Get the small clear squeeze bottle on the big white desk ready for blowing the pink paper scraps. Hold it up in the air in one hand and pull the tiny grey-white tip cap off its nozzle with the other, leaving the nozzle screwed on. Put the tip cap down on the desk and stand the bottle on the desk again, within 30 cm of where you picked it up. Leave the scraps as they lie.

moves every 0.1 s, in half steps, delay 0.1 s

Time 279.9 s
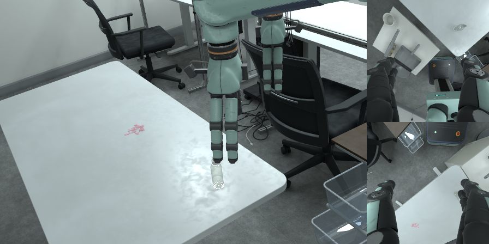C531 R552642538500600500475500403152t500408677i515590678m485590678e636545553 L510625440500600500525500597152t500592677i515409678m485409678e587546397

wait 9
L500502500
Rt500504500i500497500m500497500 L498512506508506500500t500496500i500504500m500504500
Rt500507500i500493500m500493500 L495528511516514501500t500493500i500508500m500508500
Rt500510500i500490500m500490500 L489546516527524502500t500490500i500510500m500510500
Rt500510500i500490500m500490500 L487558521534532504500t500489500i500510500m500510500
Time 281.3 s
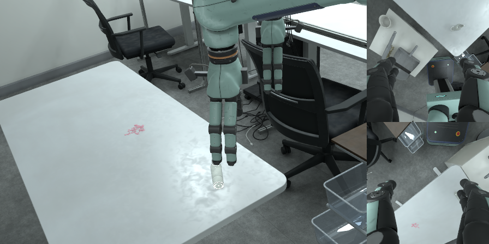C531 R552642538500600500475500403152t500412677i515587679m485587679e635545553 L510628442500600505530495595152t500588677i515414678m485414678e587547395

Rt500509500i500490500m500490500 L487564521541538508500t500491500i500510500m500510500
Rt500507500i500490500m500490500 L487564521545540511500t500493500i500510500m500510500
Rt500506499i500490499m500490499 L487566523546540514500t500494500i500511500m500511500
Rt500506499i500490499m500490499 L486570525547538516500t500494500i500511500m500511500
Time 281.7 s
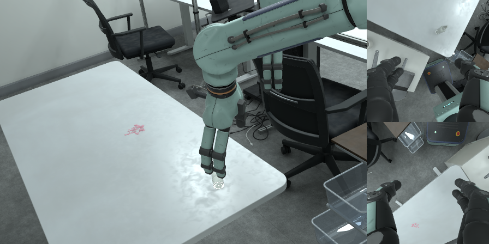C531 R552642538500600500475500403127t500424677i515574679m485574679e635545553 L507640447501595531553473580127t500576677i515427678m485427678e583550387

Rt500506500i500489500m500489500 L486572525547536518500t500494500i500511500m500511500
Rt500507500i500489500m500489500 L484570525546534520500t500493500i500511500m500511500
Rt500508500i500494500m500494500 L486572525547532524500t500492500i500504500m500504500
Rt500509500i500495500m500495500 L486572525547528526500t500492500i500504500m500504500
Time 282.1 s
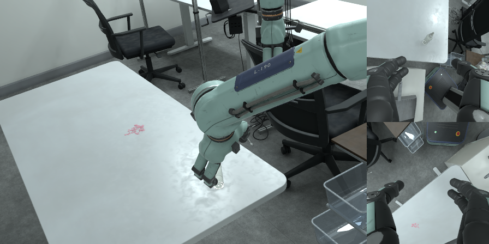C531 R552642538500600500475500403107t500431677i515561678m485561678e636545553 L504654453503580559576459551106t500569677i515440678m485440678e574560376

Rt500509500 L486568525544524527500t500491500i500503500m500503500e446610420
Rt500502500i500495500m500495500 L486566525542522527500t500499500i500504500m500504500
Rt500497500i500499500m500499500 L489564524542520529500t500503500i500500499m500500499
Rt500499500 L489558522542518529500t500501500i500501500m500501500e462634439
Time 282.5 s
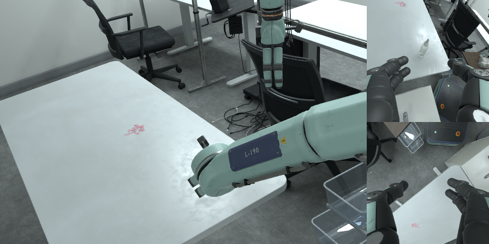C531 R552642538500600500475500403093t500441677i515556678m485556678e636545553 L502668459503559580590464523093t500560677i515444678m485444678e563581362

Rt500504500 L488556519541516531500t500495499e467630455
Rt500515500i500490500m500490500 L487560521543512531500t500485499i500510500m500510500e469632472
Rt500502500i500501500m500501500 L489562524541510531500t500498500i500499500m500499500e474636482
Rt500499500i500502500m500502500 L489560524535508529500t500498500i500500499m500500499
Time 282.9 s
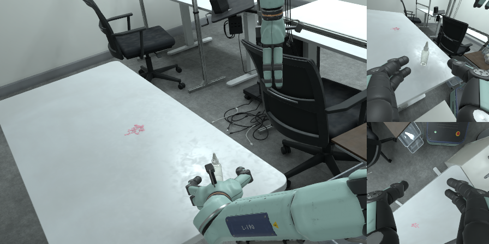C531 R552642538500600500475500403088t500443677i515554678m485554678e635545553 L499680464504534594598480503088t500557677i515446678m485446678e556608352

Rt500496500i500505500m500505500 L492550521528506525500t500504500i500495500m500495500
L494538515520502516500
L497522510512500510500
L499510504505500506500
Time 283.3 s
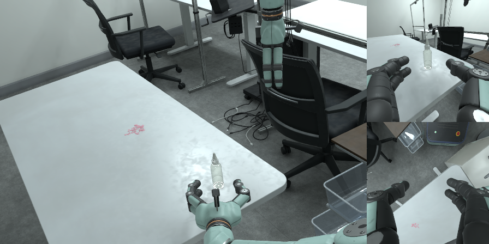C531 R552642538500600500475500403089t500443677i515555678m485555678e635545553 L497690468504515599600498496089t500556677i515445678m485445678e553633352

hold
L500500500
hold
L499500502t500498500i500501500m500501500
L500504513t500495500i500505500m500505500
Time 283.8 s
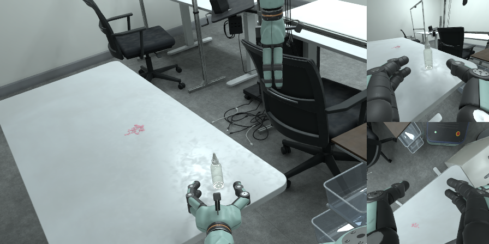C531 R552642538500600500475500403090t500443677i515555678m485555678e635545553 L497691469504513599600500496089t500557677i515445678m485445678e553636352

L501512525t500492500i500508500m500508500
L500520542t500490500i500511500m500511500
L501526554t500489500i500512500m500512500
L504526566t500497500i500502500m500502500
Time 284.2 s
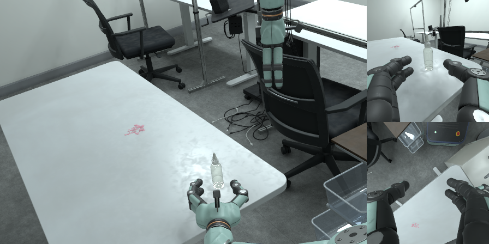C531 R552642538500600500475500403090t500443677i515555678m485555678e635545553 L497694475504513599600500496072t500548677i515453678m485453678e551638355

L503522568t500484497i500512498m500512498
L502512557t500498500i500502500m500502500
L502506542t500499500i500501500m500501500
L501502532t500503501i500500501m500500501
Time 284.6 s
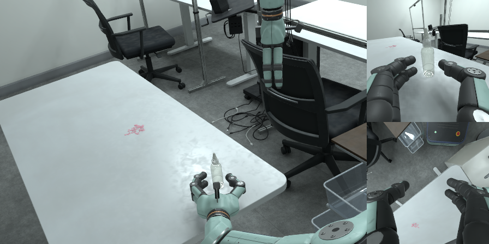C531 R552642538500600500475500403090t500443677i515555678m485555678e635545553 L498698488504512599600500496054t500538676i515461677m485461677e548643363

L501502525
L500502515
hold
hold
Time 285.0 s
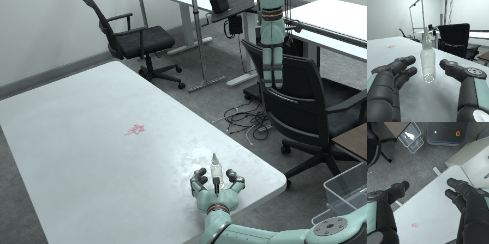C531 R552642538500600500475500403090t500443677i515555678m485555678e635545553 L498698492504513599600500496056t500540676i515462678m485462678e546645366

hold
hold
R492500493500502500500t500503500i500497500m500497500 Lt500497500i500503500m500503500
R480498484500506500500t500506500i500493500m500493500 Lt500496500i500505500m500505500
R466498473500512500500t500509498i500490498m500490498 Lt500496500i500505500m500505500
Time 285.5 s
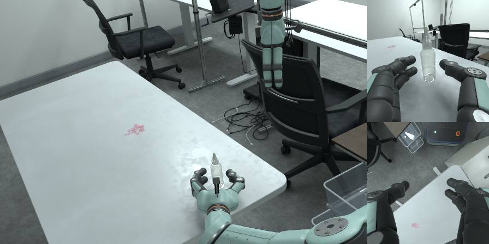C531 R552642537500600500474500403089t500444677i515555678m485555678e635545553 L498698492504513599600500496055t500539676i515462678m485462678e546645366

R456498466499516502500t500511493i500489492m500489492 Lt500496500i500505500m500505500
R445496459499520502500t500511488i500489488m500489488 Lt500496500i500505500m500505500
R439496453499524502500t500511485i500489485m500489485 Lt500496500i500505500m500505500
R434498449499526502500t500511488i500490489m500490489 Lt500496500i500505500m500505500
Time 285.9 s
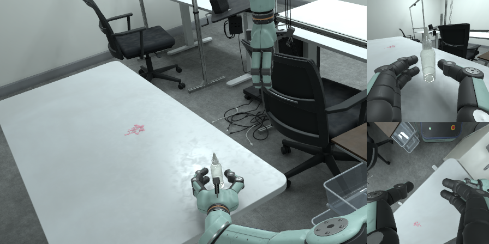C531 R543642530499600500464500407062t500456670i515541671m485541671e626548551 L498698492504513599600500496044t500534676i515468678m485468678e546645366

R432498449499526504500t500508493i500490494m500490494 Lt500496500i500505500m500505500
R432496447499524504500t500505497i500490498m500490498 Lt500496500i500505500m500505500
R432496447499524504500t500503499i500494499m500494499 Lt500496500i500505500m500505500
R434496449499524502500t500503500i500495500m500495500 Lt500496500i500505500m500505500
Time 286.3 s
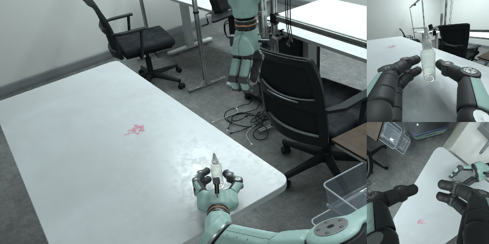C531 R529641520498600499447499415038t500468658i515529660m485529660e613553544 L498698492504513599600500496033t500530676i515474678m485474678e546645366

R434496449499524502500t500506501 L500498500t500501500i500505500m500505500
R432496449499524504500t500504500i500499500m500499500 L502488501t500496499i500503499m500503499
R432496447499526504500t500507498i500496498m500496498 L502472501t500486495i500509496m500509496
R436496450499524504500t500501500i500499500m500499500 L500454500t500476491i500515494m500515494
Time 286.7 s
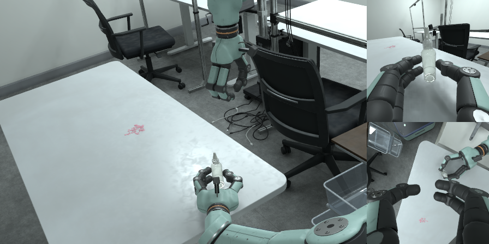C531 R514640509497600499433498426029t500473659i515524660m485524660e601559535 L498697492504513599600500496029t500529677i515478678m485478678e546644366

R439500453499522504500t500501500i500498500m500498500 L498440499t500476491i500516494m500516494
R445514461499520504500t500499501i500501501m500501501 L498426499501500502500i500517494m500516494
R453528468499518502500 L498422501500502506500m500517494
R469542478499512502500 L498436501498502508500i500518494
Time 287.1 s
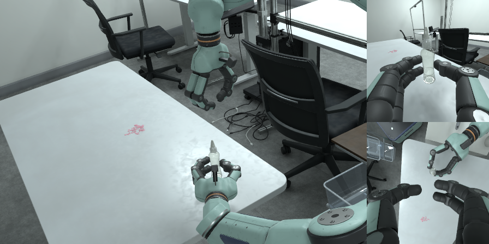C531 R502641499495600499422496438025t500475658i515523660m485523660e590568524 L498686492503512599600501496023t500524675i515479677m485479677e547636364

R484550489 L498456501498500506500
R494544498 L498478499
R498530499
hold
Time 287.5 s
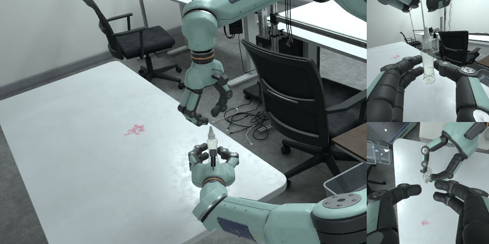C531 R497650496495600500418496442026t500475658i515523660m485523660e585574522 L497676492503514599600505496022t500524675i515479678m485480677e547628363

R500504500
L502500501
hold
hold
R500508506492498500500
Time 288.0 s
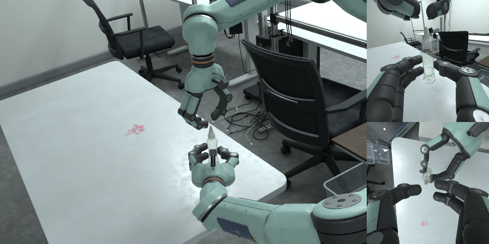C531 R497652496495600499418495442026t500475658i515523660m485523660e585574522 L497676492503513599600505496022t500524675i515479678m485480677e547628362

R501520511485498500500
R499532510487500500500
R499536504
R499534498
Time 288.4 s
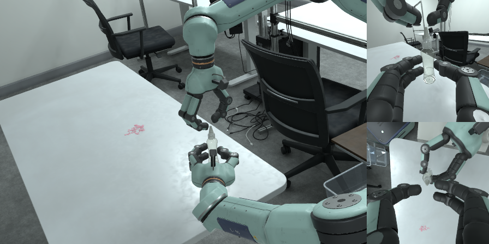C531 R497656497495600492419491442026t500475658i515523660m485523660e585575527 L497676492503514599600505496022t500524675i515479678m485480677e547628362

R499528498
R500516500
hold
hold
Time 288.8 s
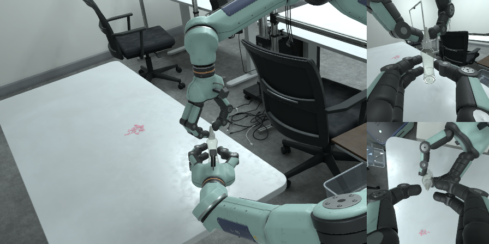C531 R497662497495600492419491442026t500475658i515523660m485523660e584577528 L497676492503513599600505496022t500524675i515479678m485480677e547628362

R501500498t500502500i500498500m500498500
R501502498t500505500i500495500m500495500
Rt500505500
Rt500504500i500495500m500495500
Rt500503500i500495500m500495500
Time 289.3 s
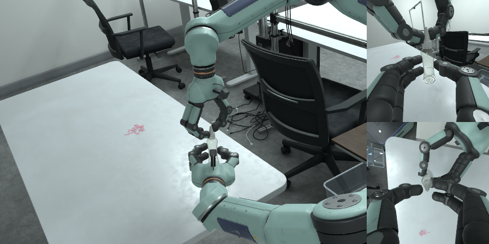C531 R497662497495600492419491442019t500479658i515520660m485520660e584577528 L497676492503513599600505496022t500524675i515479678m485480677e547628362

Rt500503500i500495500m500495500
Rt500503500i500495500m500495500
Rt500499500i500499500m500495500
Ri500500499m500495500
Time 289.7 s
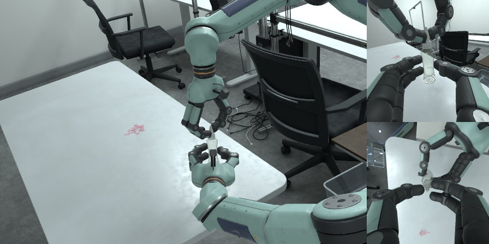C531 R497662497495600492419491442011t500481659i515516661m485514660e584577528 L497676492503513599600505496022t500524675i515479678m485480677e547628362

Rm500495500
R502498501t500501499i500499499m500500499
R501494502t500504499i500496499m500499499
R499490502t500507497i500494498m500497498
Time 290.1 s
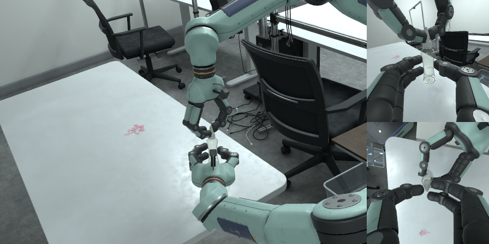C531 R497662497495600492419491442010t500480658i515515660m485509660e584577528 L497676492503513599600505496022t500524675i515479678m485480677e547628362

R499490502t500508497i500493498m500495498
R500488500t500499501i500500501m500500501
R502486501t500499501
R502482501t500501500i500497498m500500501
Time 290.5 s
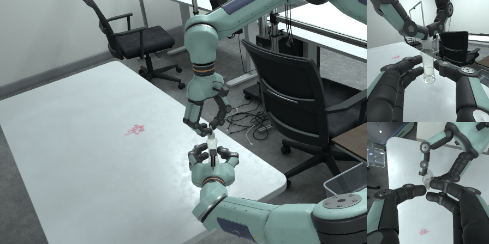C531 R497660497495600492419491442002t500485657i515513661m485506658e585576528 L497676492503513599600505496022t500524675i515479678m485480677e547628362

R500478500t500505498i500495496m500497498
R500476500t500506497i500493495m500495497
R501478502t500506498i500494497m500495498
R503482503 Li500518493m500515495
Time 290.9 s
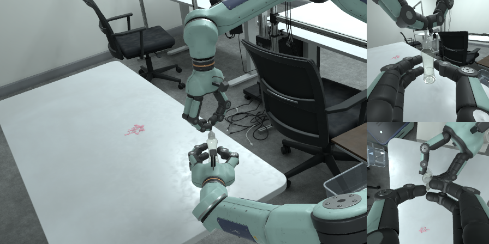C531 R497656497494600492419491442000t500487657i515511659m485505658e585575527 L497676492503513599600505496022t500524675i515479678m485480677e547628362

R501480502t500503499i500496499m500499501
R501480502t500501499i500497499m500502501
R501484502
R501488502
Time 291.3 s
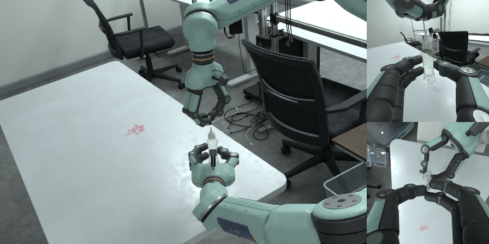C531 R497652497494600492419491442000t500487658i515512660m485503658e586574527 L497676492503513599600505496022t500524675i515479677m485480677e547628362

R500492500t500502499i500496498m500499500
R500496500
hold
hold
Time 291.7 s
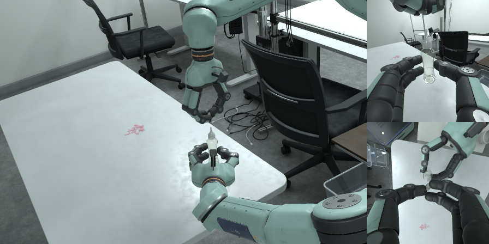C531 R497650498494600492419491442000t500487657i515511660m485504658e587573527 L497676492503513599600505496022t500524675i515479677m485480677e547628362

R512508508501500498500e506498516 L493504496
R525520516 L486510492502500501500
R538542528502500499500 L477520487504500499500
R547562532503500497500 L470524481505500497500
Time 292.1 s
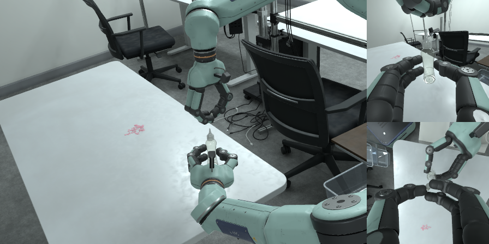C531 R500652499495600492419492442000t500487657i515511660m485503658e588572530 L496677491503513599600505496022t500524675i515479677m485480677e547629363

R547584531505500497500 L461530476506500495500
R538598526505500497500t500503499i500496499 L457534475506500495500
R527606516503500497500 L457536475506500495500
R516610511503500497500 L459532476505500497500
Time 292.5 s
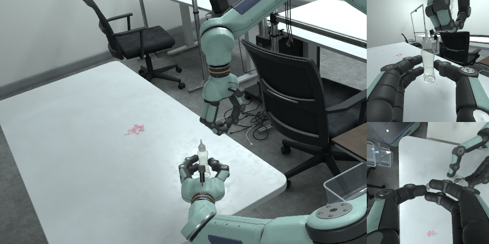C531 R509669505497600496419495442000t500487657i515511660m485503658e591571536 L488683487504509600600502496022t500524675i515479677m485480677e546636366

R509612505505500497500 L466528482505500497500
R506612502 L473522486
R504604501502500499500t500504498i500495498 L482514491502498499500
R501592502502500499500i500494497m500499499 L490508493
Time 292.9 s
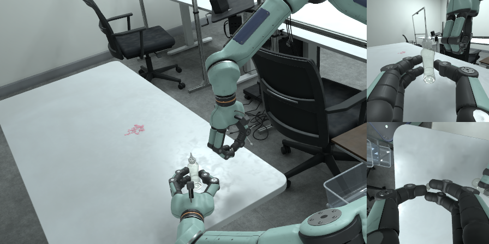C531 R511692507499600498419498442000t500487658i515511661m485503658e584579536 L481689482504506600600500495022t500524675i515479677m485480677e544644371

R501568502t500505497m500498499 L495504496
R502546501502500501500t500506497i500493497
R500530500t500505497i500494497
R500522500t500503498i500496498m500501500
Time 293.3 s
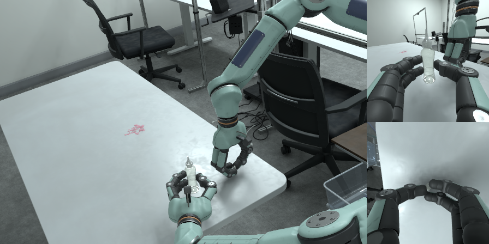C531 R511707507500600500418500442000t500488658i515511661m485503658e579587535 L479690481504505600600500496022t500524675i515479677m485480677e544645371

R500512500t500502499m500501501
hold
hold
R500500500t500504498i500495498m500499499
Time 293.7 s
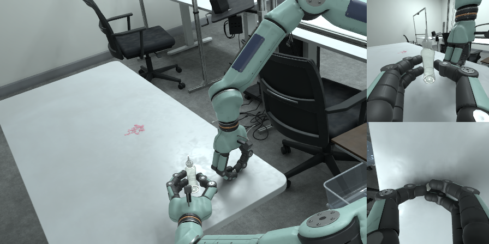C531 R511710507500600500419500442000t500488658i515511660m485503659e579589535 L479690481504505600600500496022t500524675i515479677m485480677e544645371

hold
hold
Rm500499500
Ri500496499
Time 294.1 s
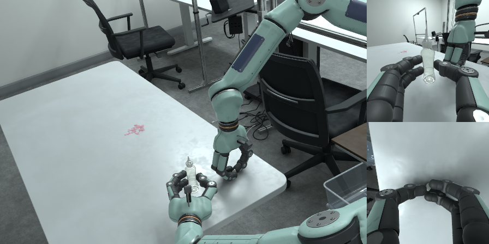C531 R511710507500600500419500442000t500488658i515511660m485503658e579589535 L479690481504505600600500496022t500524675i515479677m485480677e544645371

Rt500501499i500498499 L500504500
Rt500499500i500500499m500501500 L500510500
Ri500501500 L500516500
Rt500499500i500501500m500502500 L500518500
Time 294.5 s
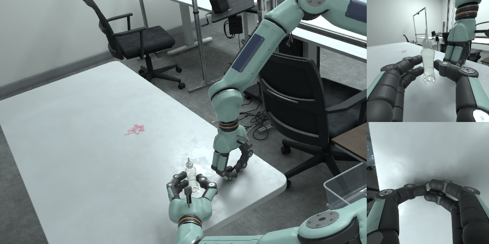C531 R511710507500600500419500442000t500487658i515512660m485503658e579589535 L479691481504505600600500496022t500524675i515479677m485480677e544646372

Rt500499500i500501500m500502500 L500518500
Rt500497500i500503500m500503500 L500518500
Rt500494500i500507500m500508500 L500518500
Rt500491500i500512500m500515501 L500518500
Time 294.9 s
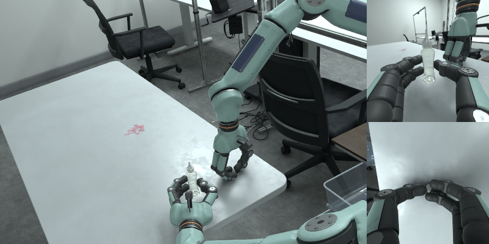C531 R511710507500600500419500442002t500485658i515513660m485506658e579589535 L479695481504505600600500496022t500524675i515479677m485480677e544649373

Rt500489501i500515500m500517502 L500514500
Rt500488501m500516502 L500510500
Rt500493501 L500508500
Rt500495501i500502500 L500508500
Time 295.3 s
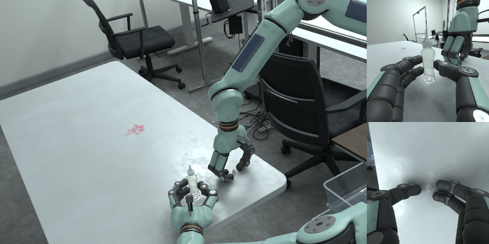C531 R511710507500600500419500442031t500472658i515528660m485524660e579589535 L479698481504505600600500496022t500524675i515479677m485480677e544651374

Rt500490502i500499500m500503500
Rt500495500
Rt500501500m500501500
Rt500502499
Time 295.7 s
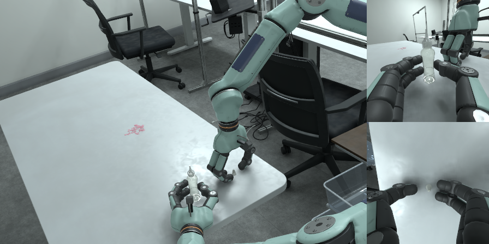C531 R511710507500600500419500442040t500466659i515528660m485528660e579589534 L479699481504505600600500496022t500524675i515479677m485480677e544652374

Rt500502500
R500498500t500503500 Lt500488496i500511496m500509497
R500490500 Lt500498499i500502499m500502499
R502476501 Lt500501500i500499500m500499500
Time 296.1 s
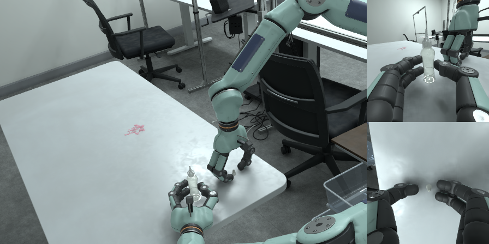C531 R511710507500600500419500442036t500469659i515527660m485528660e579589534 L479699481504505600600500496023t500524675i515479678m485479677e544652374

R504460501
R508446500 Lt500499500
R515434500 Lt500499500i500500499m500500499
R523430500 Lt500502499i500497499m500497499
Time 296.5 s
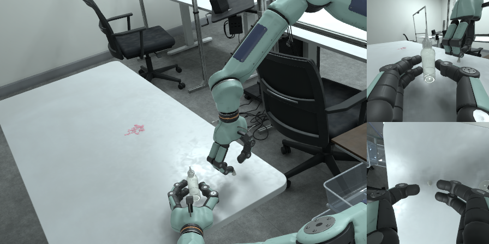C531 R513701507499600500418499442034t500471659i515527660m485528660e581584535 L479699481504505600600500496028t500528676i515477678m485477678e544652374

R529430500 Lt500507500i500490500m500490500
R531436501 L501500496t500513500i500484500m500485500
R527444500 L499500481t500515501i500485501m500485501
R523456500 L499496462t500513500i500488500m500488500
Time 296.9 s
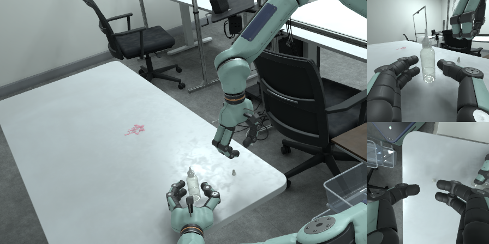C531 R518687508499600500419499442034t500471659i515527660m485528660e589573537 L479699481504505600600500496048t500537676i515465678m485466678e544652374

R516468501 L498490443t500509500i500491500m500491500
R510480501 L497480430m500494500
L495464424t500501500
R502498501 L497452426
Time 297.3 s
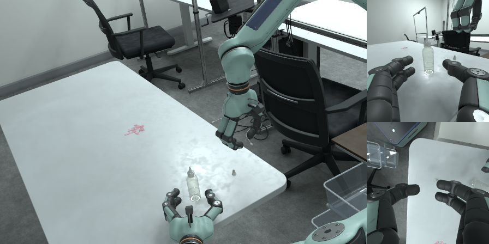C531 R521681508499600500419499442034t500471659i515527660m485528660e593568537 L479696468503505600600500497070t500547676i515455678m485455678e546649368

L498446437
L498452449
L499462466
L499478477
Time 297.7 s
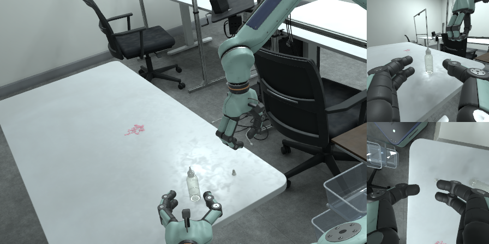C531 R521680508500600500419500442034t500471659i515527660m485528660e594568537 L478686456503505600600500497070t500547676i515454678m485455678e549641359

L501490490
hold
hold
L499500502
hold
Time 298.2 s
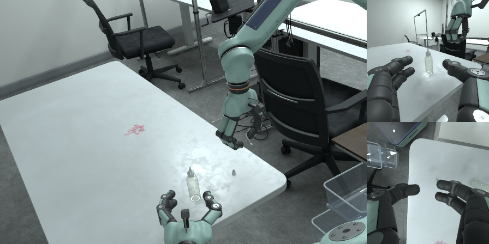C531 R521681508500600500419500442034t500471659i515527660m485528660e593568537 L478684454504505600600500496070t500547676i515454678m485455678e550639357

hold
hold
hold
hold
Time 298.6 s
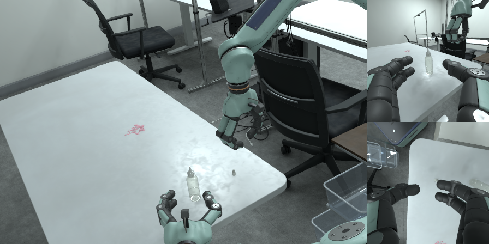C531 R521681508500600500419500442034t500471659i515527660m485528660e593568537 L478684454504505600600500496070t500547676i515454678m485455678e550639358

hold
hold
hold
hold
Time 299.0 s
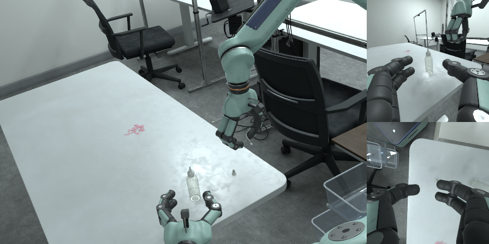C531 R521681508500600500419500442034t500471659i515527660m485528660e593568537 L478684454504505600600500496070t500547676i515454678m485455678e550639358

hold
hold
hold
hold
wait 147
done
